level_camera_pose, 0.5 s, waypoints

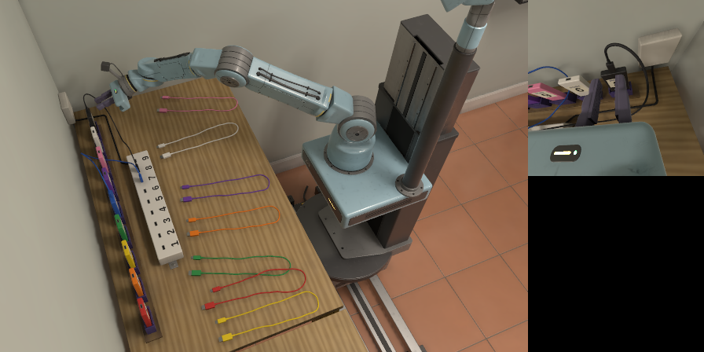R -523 1156 1156, -88 33 -35, -37 0 93, 21. Base. Camera 1303, 0 80 60, 100 0 0
R369789539412533465463500593021 B500500500

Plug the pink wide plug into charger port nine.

R384785546407535491506538592024
